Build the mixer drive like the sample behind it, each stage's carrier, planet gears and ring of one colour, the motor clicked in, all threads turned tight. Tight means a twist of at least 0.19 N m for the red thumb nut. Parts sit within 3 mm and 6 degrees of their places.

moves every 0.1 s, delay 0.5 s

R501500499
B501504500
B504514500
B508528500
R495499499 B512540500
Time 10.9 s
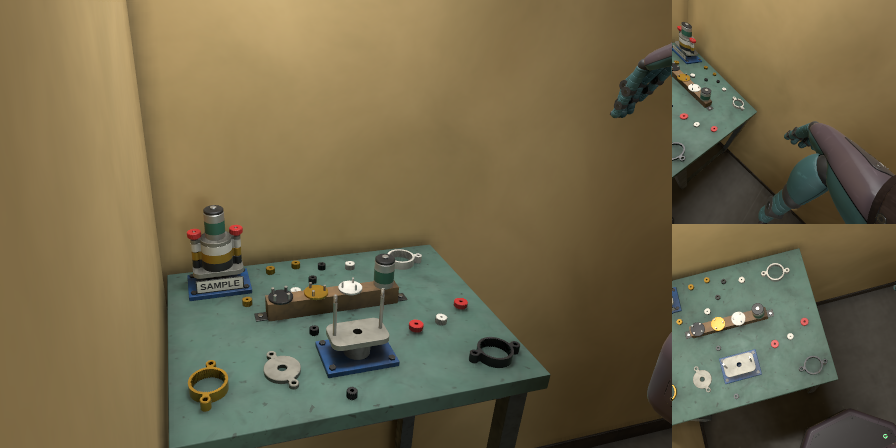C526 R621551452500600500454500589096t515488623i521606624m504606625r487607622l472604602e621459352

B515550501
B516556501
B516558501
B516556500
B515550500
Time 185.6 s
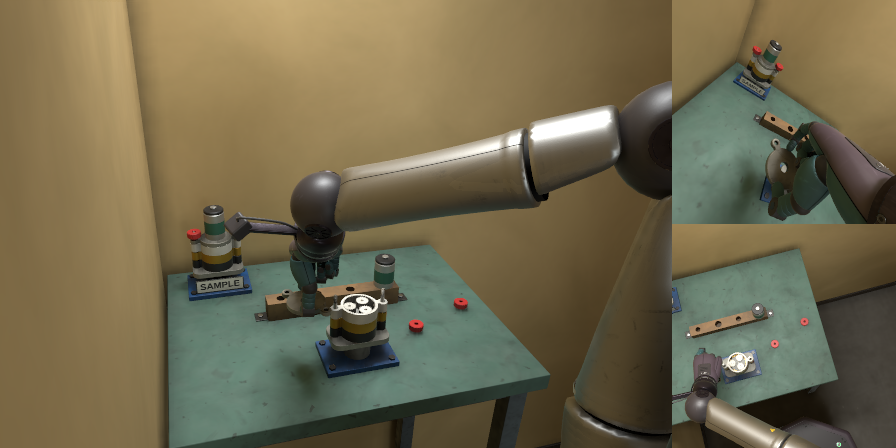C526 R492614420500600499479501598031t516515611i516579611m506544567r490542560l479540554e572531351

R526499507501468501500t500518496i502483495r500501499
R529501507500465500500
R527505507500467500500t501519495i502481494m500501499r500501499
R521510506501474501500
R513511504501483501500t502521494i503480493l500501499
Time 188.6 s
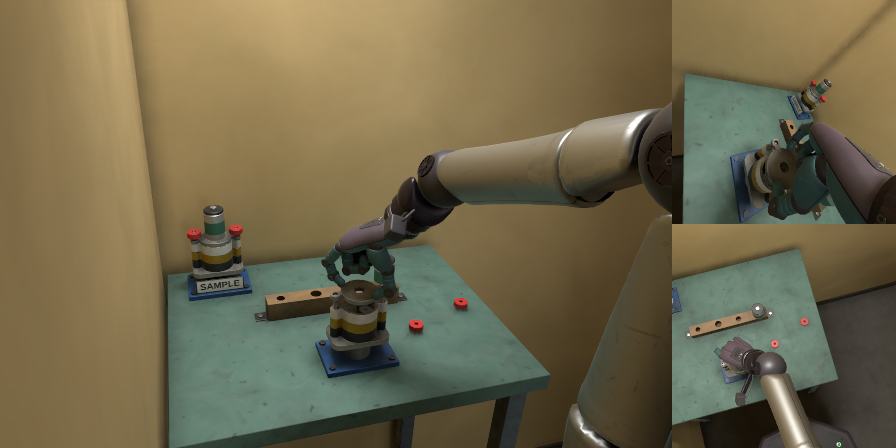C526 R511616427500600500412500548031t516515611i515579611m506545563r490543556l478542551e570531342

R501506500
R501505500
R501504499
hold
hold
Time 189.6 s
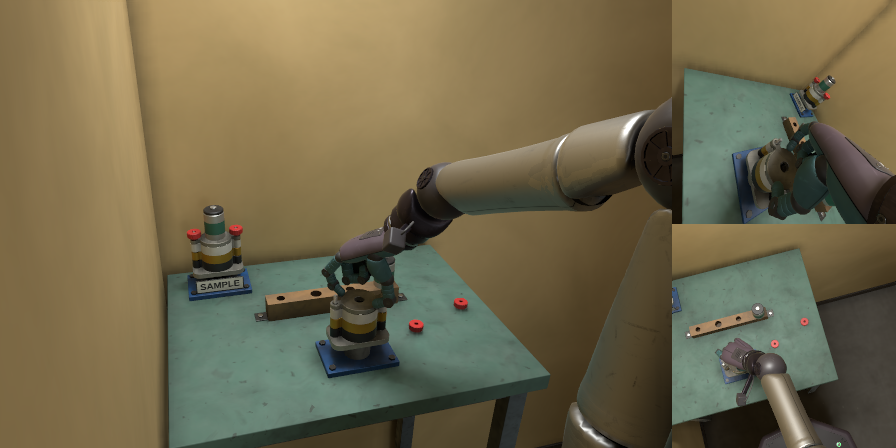C526 R511620426500600500412500548031t516515611i515579611m506545563r490543556l478542551e570531344

R501494500t500499503i500502504
Rt500496507i499504507
Rt501496506i500504506m500500501r500500501l500500501
Rt500496503i500503503m500499505r500499502l500498504
Rt500497500i500502500m500498507r500498506l500499503
Ri500502500m500499508r500499504l501498505
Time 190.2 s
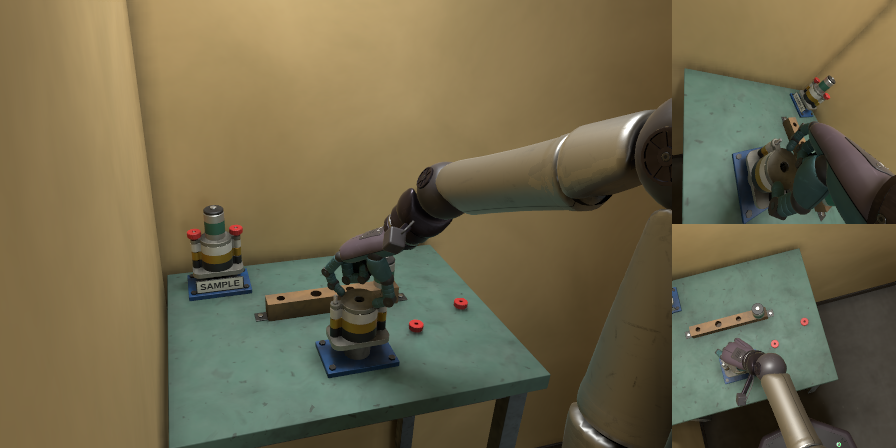C526 R511620427500600500412500548032t515515611i515579611m506545563r490543556l478542551e570531343

R501498499m500500506l500500503
R501494499r500500502l500500503
R501490499m500500502l500500502
R501488500r500500502
R501490500r500500502l500500501
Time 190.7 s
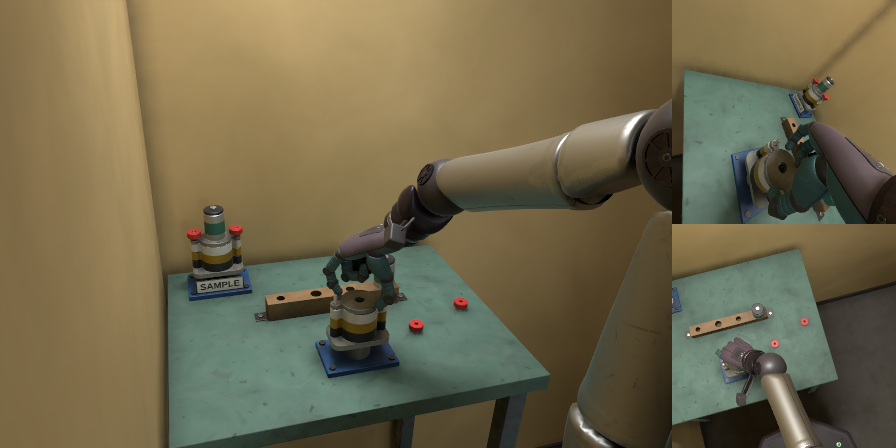C526 R511619427500600500412500548039t516510617i515584618m506543569r490541560l478540554e570531343

Rl500500501
Rr500500502
hold
Rl501499501
Rr500499501
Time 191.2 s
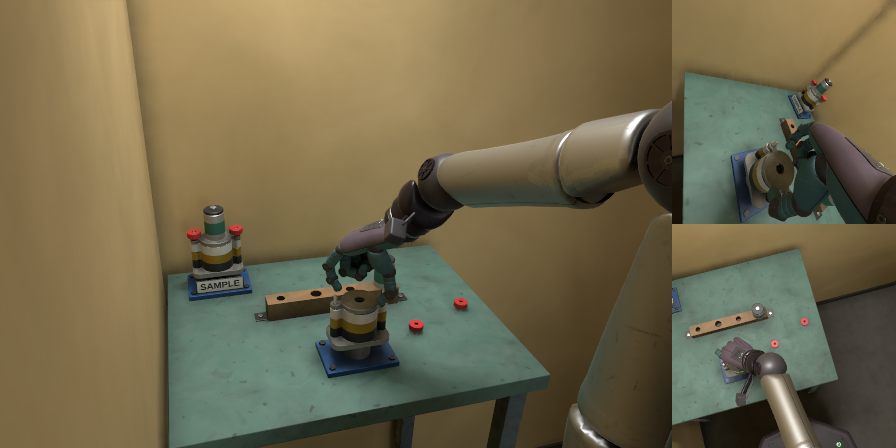C526 R511616426500600500412500548040t515509617i515585618m506543574r490541563l478540558e570530341

hold
Rt500497502i501503503m500500505
Rt501492505i503510506m499505523
Rt500485507i505515507m498522542
Rt500484505i507516504m497554545
Rt501487501i506508501m498556528
Rt499493499i504504499m503538509
Rt499497499m503518499
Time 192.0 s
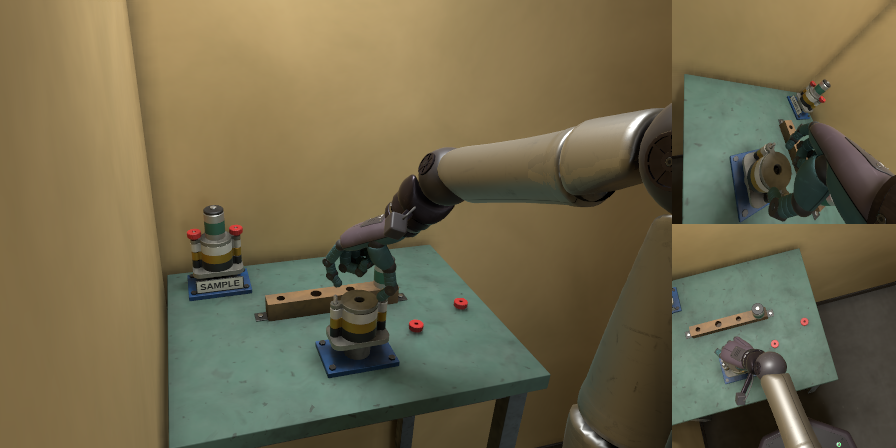C526 R511615427500600500412500548043t515507618i515587620m507543577r490540566l479539560e570530341

Rm502507500
hold
hold
hold
hold
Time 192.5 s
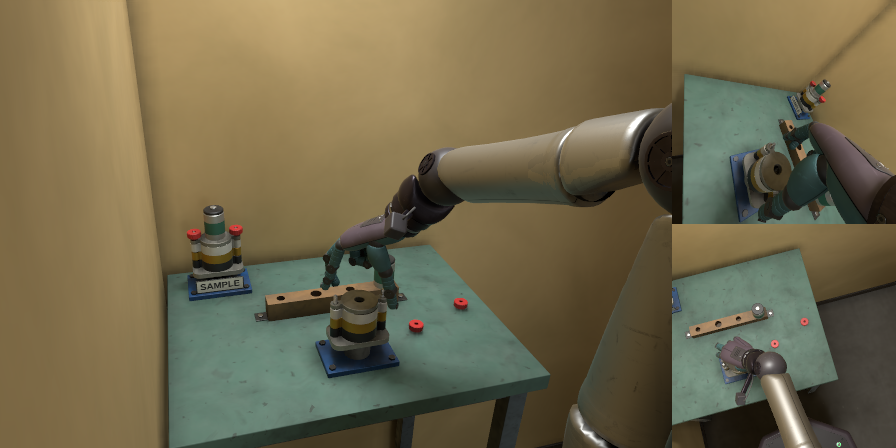C526 R511615427500600500412500548096t516488623i523602626m505601625r490540566l479539560e570530341

R502491501t500504501i501500500m500498500
R506484503t500517502i500491500m500488500
R514480508
R524484514t500514501i500492499m500489500
R533497521500499500500t500510500i500492499m500489500
R541513526t500510500i500490500m500488500
R545534529t500511500i500489500m500488500
